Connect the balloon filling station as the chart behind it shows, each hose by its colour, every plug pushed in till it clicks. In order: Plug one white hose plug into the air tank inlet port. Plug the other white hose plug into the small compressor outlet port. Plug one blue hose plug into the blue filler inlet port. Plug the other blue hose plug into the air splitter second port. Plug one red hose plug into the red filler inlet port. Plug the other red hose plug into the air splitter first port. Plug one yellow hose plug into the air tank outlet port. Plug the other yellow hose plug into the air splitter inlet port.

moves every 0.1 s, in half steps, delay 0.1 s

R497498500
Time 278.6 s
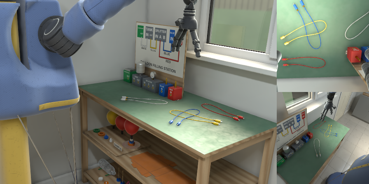C517 R565560639500600501448499585152t500408677i515590678m485590678e535453535

hold
hold
hold
R496496502
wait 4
R497500500t500501500i500499500m500499500
R497516500t500509500i500491500m500491500
R497532500t500512500i500488500m500488500
R497524500t500511499i500489499m500489499
Rt500508499i500490499m500490499
R496496502t500506500i500489500m500489500
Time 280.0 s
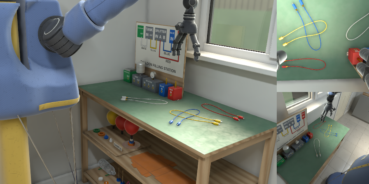C517 R565565639500600501448499585133t500421677i515577678m485577678e537455535

Rt500506500i500488500m500488500
Rt500506500i500488500m500488500
Rt500507500i500488500m500488500
R496496502t500508500i500488500m500488500
Rt500509500i500488500m500488500
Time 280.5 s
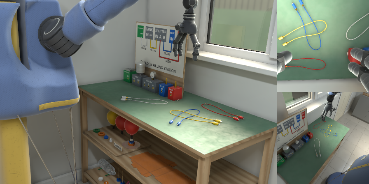C517 R565565639500600501448499585105t500431677i515559678m485559678e537455535

Rt500509500i500488498m500488498
Rt500509500i500488492m500488492
R497496500t500509500i500488487m500488487
Rt500510500i500488485m500488485
Rt500510498i500489490m500489490
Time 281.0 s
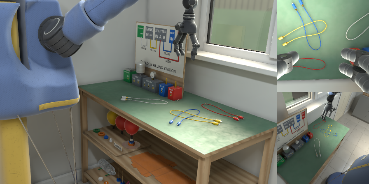C517 R565565639500600501448499585067t500447677i515536665m485536665e537455535

Rt500512491i500490495m500490495
Rt500512485i500491498m500491498 B500502500
Rt500511484 B500513500
Rt500510490i500495500m500495500 B500527500
Rt500508496i500496500m500496500 B500537500
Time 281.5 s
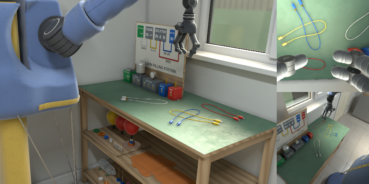C517 R562565643499600501448499585036t500466659i515524660m485524660e534455540

Rt500507499 B500538500
Rt500505500 B500528500
Rt500507500 B500513500
Rt500504499i500499499m500499499
Rt500507498i500495498m500495498
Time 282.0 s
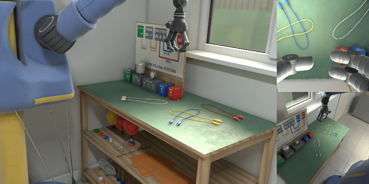C517 R556565653500600501448499585024t500475658i515522660m485522660e528455549

Rt500501500i500499500m500499500
Rt500504499i500496499m500496499
Rt500499501i500503501m500503501
Rt500499501
Ri500503501m500503501
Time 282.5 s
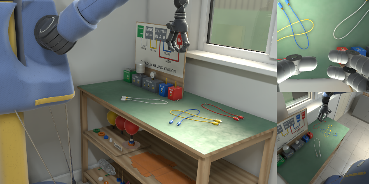C517 R556564654500600501448499585020t500478658i515520659m485520659e528455550

Rt500499501
hold
R496500502500498500500
R496514499500490500500
R495536496500480500500
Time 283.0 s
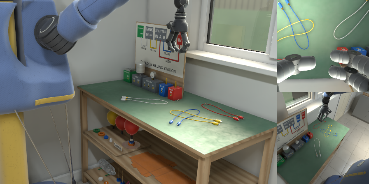C517 R556566654500600501445499584022t500477659i515521660m485521660e528456550

R495566490500464500500
R495590488500450500500e524536499
R493606486500442500500e527540502
R492618485500436500500e532546506
R490620484501434498500e532550506
